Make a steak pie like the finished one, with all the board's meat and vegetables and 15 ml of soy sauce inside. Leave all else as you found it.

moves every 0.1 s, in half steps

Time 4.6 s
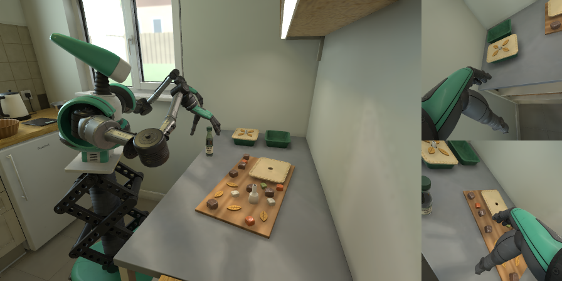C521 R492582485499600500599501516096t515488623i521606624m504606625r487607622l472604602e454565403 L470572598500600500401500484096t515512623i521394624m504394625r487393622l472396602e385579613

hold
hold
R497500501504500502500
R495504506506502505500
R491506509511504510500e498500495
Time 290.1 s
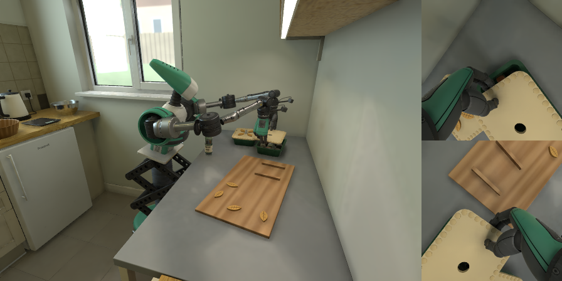C521 R578609535526578557466563430014t516537624i524569625m507562625r490543557l478541552e499572486 L598607573472578444467437430013t515462624i524432625m506434624r490458557l478459552e532573627

R530520533 L528522532501502498500
R521520524 L521520524
R509512513 L511512514
Lt500497499
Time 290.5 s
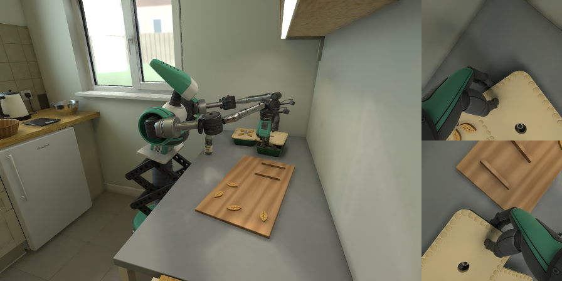C521 R582612539526578557466563430014t516537624i524569625m507562625r490543557l478541552e502573495 L602611578472578444466437430014t515462624i524432625m506434624r490458557l478459552e533575627

R498498499 Li499504499
hold
hold
R498502499 L498502499
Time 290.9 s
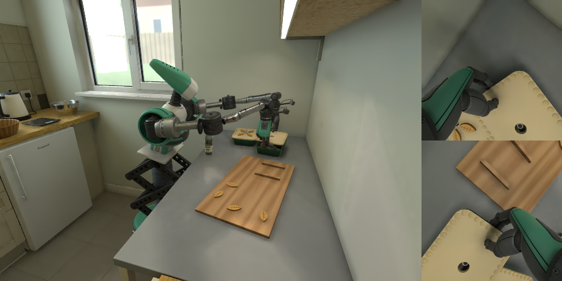C521 R582612539526578557466563430014t516537624i524569625m507562625r490543557l478541552e502573495 L602611578472578444466438430014t515462624i523432625m506434624r490458557l478459552e533575627

R498506499 L496506498
R498508499 L496508498
R498508499 L498508499
hold
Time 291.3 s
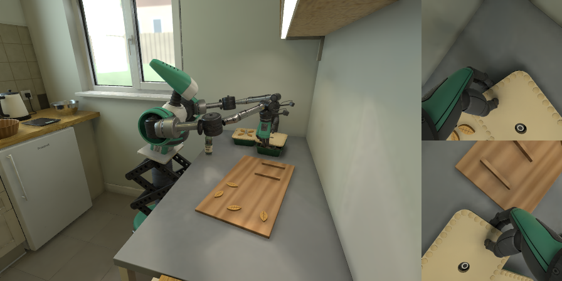C521 R582615539526578557466563430014t515537624i524569625m507562625r490543557l478541552e502574494 L601613578472578444466438430014t515462623i523432625m506434624r490458557l478459552e532576627

hold
hold
hold
hold
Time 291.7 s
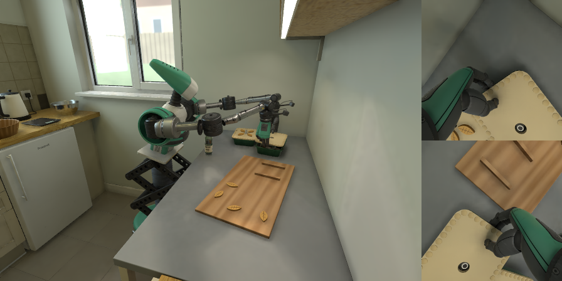C521 R582614539527578557466563430014t515537624i524569625m507562625r490543557l478541552e502574494 L601613577472578444466438430014t515462623i523432625m506434624r490458557l478459552e532576628

hold
R497496501 L498496499
hold
hold
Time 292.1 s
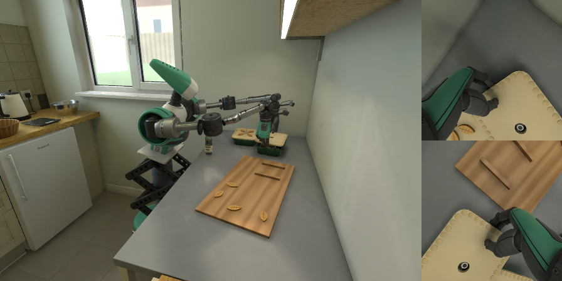C521 R581614539527578557466563430014t516537624i524569625m507562625r490543557l478541552e502574494 L601612577472578444466438430014t515462623i523432625m506434624r490458557l478459552e532576627

hold
R500504500 L500504500
R500510500 L498510499
R500512500 L498512499
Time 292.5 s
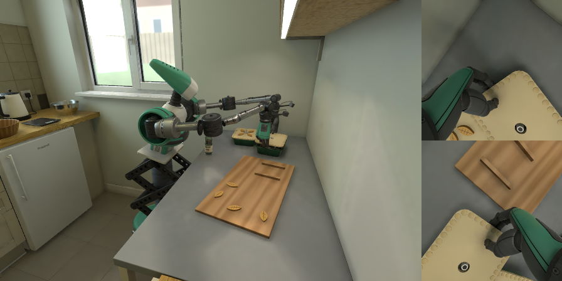C521 R582616539527578557466563430014t515537624i524569625m507562625r490543557l478541552e502575493 L601614577472578444466438430013t515461623i523432625m506434624r490458557l478459552e532576628

R497510501 L500510500
R497506501
hold
hold
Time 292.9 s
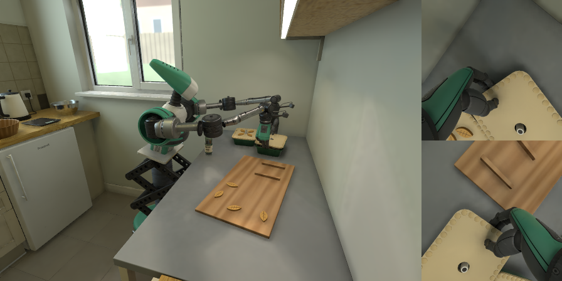C521 R582617539527577557466563430014t516537624i524569625m507562625r490543557l478541552e502575493 L602615577472578444466438430013t515461623i523432625m506434624r490458557l478459552e533577628

L497498501
hold
Rt501504499i499497500m500496498
hold
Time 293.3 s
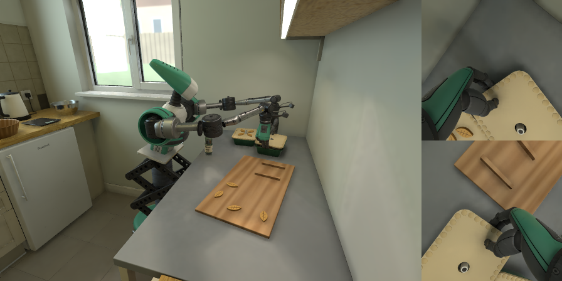C521 R582617539527578557466563430013t516537624i523569625m507562625r490543557l478541552e502575493 L601615577472578444466438430013t515461623i523432625m506434624r490458557l478459552e532577628

R498500499 L498502499
R498502499 Li500505499
L500502500i500504499
Li500504499
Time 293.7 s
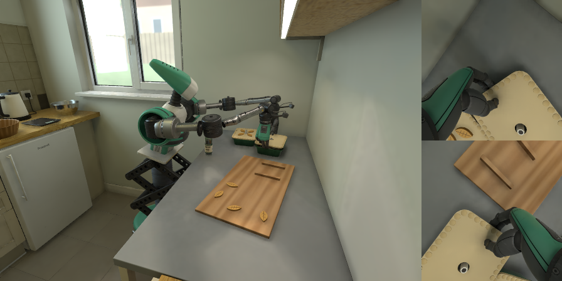C521 R581617539527577557466563430013t516537624i523568625m507562625r490543557l478541552e502576493 L601616577472578444466438430013t515462623i523433625m506434624r490458557l478459552e532577628

hold
hold
R501498503t500502500i500499500m500499500
R502496505t500501500i500501500m500499500 L498498499
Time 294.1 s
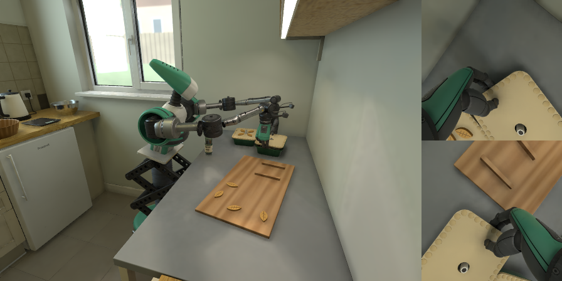C521 R582617539527578557466563430013t515537624i523568625m507562625r490543557l478541552e502576493 L601616577472578444466438430013t515462623i524433625m506434624r490458557l478459552e532577628

Rt500499500m500501500
R501496503t500498500i500501500m500501499
R497496496t500497500i500502500m500502499
R493496492t500496500i500502500m500502499
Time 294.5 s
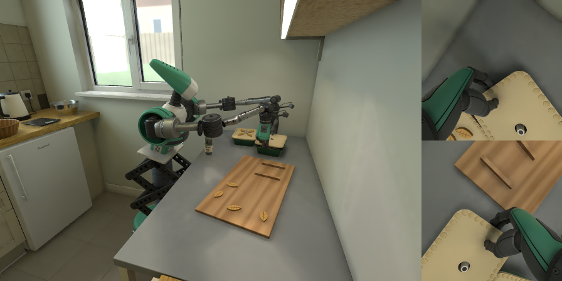C521 R581617539526578557466563430018t515535624i523571625m507565625r490543557l478541552e502575493 L601616577472578444466437430013t515462623i524433625m506434624r490458557l478459552e532577628

R493498487i500502500m500502500
R494498486i500502500m500502500
R493500487497500501500i500503500
R495502488494500504500
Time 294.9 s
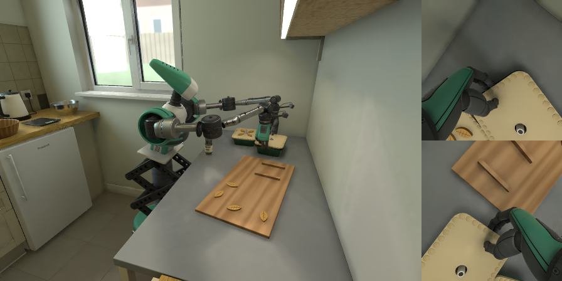C521 R580617536526578556466562429022t515533624i523572624m507568626r490543557l478541552e501576490 L601616577472578444466438430013t515462623i524433625m506434624r490458557l478459552e532577628

R496506491491500504500m500499499
R497506496488500505500i500499500
R497508496486500506500i500496500m500498499
R498508499487500507500i500495500 Lt501496499i500502500
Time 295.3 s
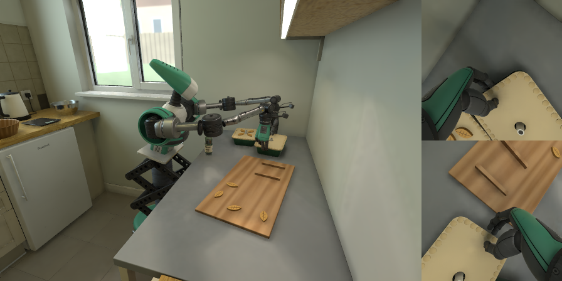C521 R579619535522584549464554424021t515533624i523571625m507567624r490543557l478541552e502575494 L601616577472578444466438430012t515461623i524434625m506434624r490458557l478459552e532577628

R498510499488500505500t500496500i500496500m500500501r500500502l500500502
R500512500489500504500t500494501i500497501r500500503l500500503
R500510500494500504500r500500504l500499503
R499506502i501499500m499501500r499500503l500500503
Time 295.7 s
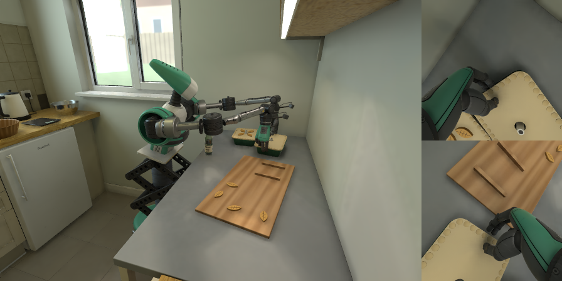C521 R579621534520588544462548421024t515528624i523568626m507567625r490542561l478540555e503575499 L601615577473578444466438430012t515460623i524433625m506434624r490458557l478459552e532577628

Rt500497500 Lt500497499
Rr500500502l500500502
Rt500497500
Rr500499501
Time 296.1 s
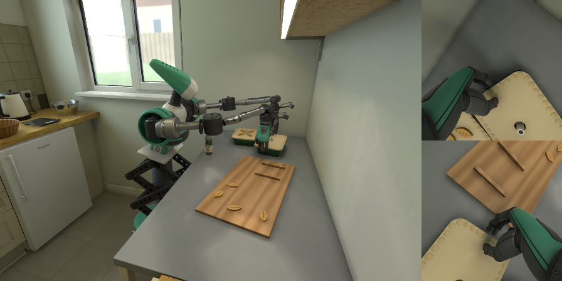C521 R579621534520588544462548421025t515527624i524567625m506568625r490542563l478540558e503575499 L601616577473578444466438430011t515460623i524433625m506434624r490458557l478459552e532577628

Rr500499501l501499501 Lt500498500
Lt500499500i500501500
Rt500497501r500499501 L500498500t500501500i500499500m500499500
L498496499t500502500i500498500m500498500
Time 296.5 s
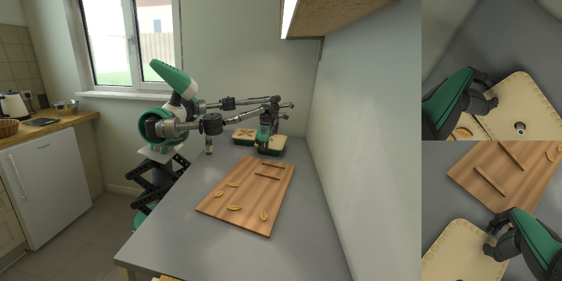C521 R579621534520588544462548421027t515526624i524567625m506568625r490541564l479539558e503575499 L601615577473578444466438430013t515461623i524433625m506433624r490458557l478459552e532577628

Rr500499501 Lt500502500i500498500m500497500
L501498503t500503500i500498500m500497500
Rt500499500 L504498506t500504500i500497500m500497500
L504498509t500503500i500496500
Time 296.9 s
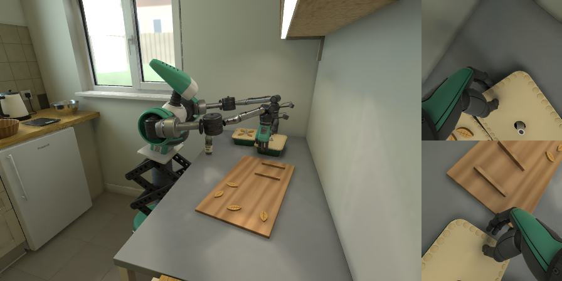C521 R579621534520587544462548421028t515524625i524567625m506568625r490540565l479539558e503575499 L601615578472578444466438430019t515464623i524430625m506430624r490458557l478459552e532577628

L506500510m500501500
Rt500501500 L505502512503498499500i500497500m500502500
Rt501502500 L504504509506498496500i500497500
L503508508509500496500i500496501m500502500
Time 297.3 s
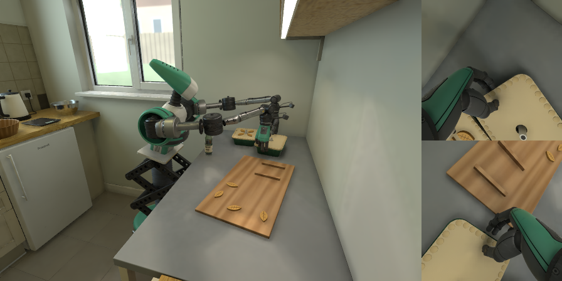C521 R579622535520588544462548421029t515524625i524567625m506568625r490540565l479539558e503575499 L603616580474580446465440428021t515465623i524427625m506430625r490458557l478459552e532577628

Rt501503499 L502508505512500495500i500500501
L501506503513500493500i500503500m500503499
Rt500503499 L500506500513500493500i500505500e500490500
Re498492499 L499504502512500495500i500505500m500500499
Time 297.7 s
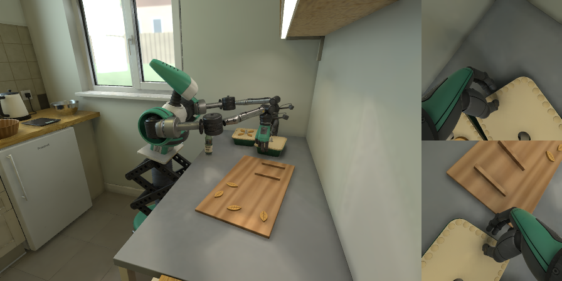C521 R579622535520588544462548421027t516526624i524567625m506568625r490540565l479539558e503575499 L603618581478586454463449422019t515465623i524430625m506433624r490458557l478459552e532576628

Rt500502500 L499498502511500496500t500507501i500503500m500500501r500502503l500501502
L499498502506500496500t500508501i500501500m500499501r500501506l501503503
L500500500t500508501r500501506l501502504
Lt500505500r500501504l501502503
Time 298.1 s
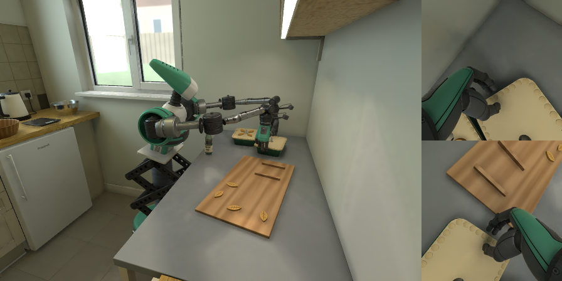C521 R579622535520588544462548421026t515527624i524567625m506568625r490540565l479539558e503574499 L603618581480588457462453421026t515473624i524432625m506432625r490460563l479461556e532575628

Lr500500502l500500502
R500498500 L500496500r500500502l500500502
R499486497t499501500 L501484503r500500502
R497472496 L502468505r500500502l500500502
